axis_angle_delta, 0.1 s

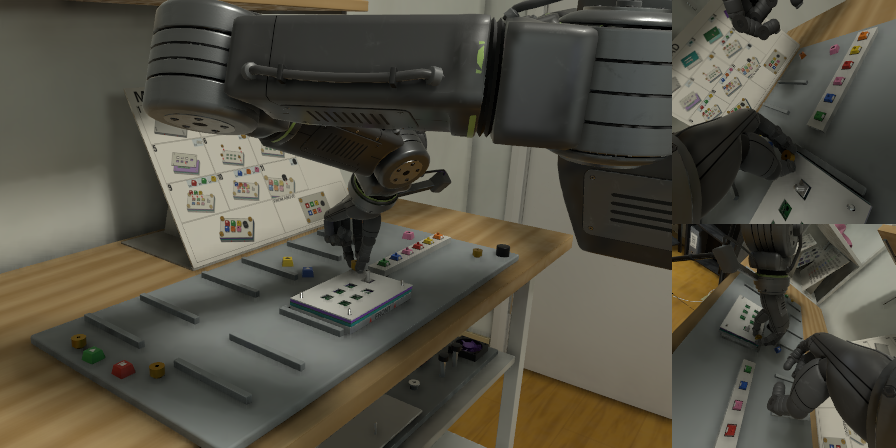R 441 -128 139, 0 0 -100, 34 94 0, 11, tips 15 23 90, 14 56 91, 6 36 62, -8 34 55, -18 33 50. L 430 -5 49, 0 0 -100, -90 43 0, 7, tips 9 -27 105, 20 -44 106, 8 -51 106, -8 -35 53, -18 -34 48. Base. Camera -41 673 361, 58 -76 -30, -79 -61 3

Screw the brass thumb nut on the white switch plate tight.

right position: 0.0 0.0 0.0; thumb: 0.0 0.0 0.0; index: 0.0 0.1 0.0; middle: 0.0 0.0 0.0; little: 0.0 0.0 0.0
left position: 0.0 0.0 0.0; gripper: 1.1; thumb: -0.1 0.3 0.0; index: 0.4 -0.2 0.0; middle: 0.0 -0.4 0.0; little: 0.0 0.0 0.0
base: 0.0 0.0 0.0
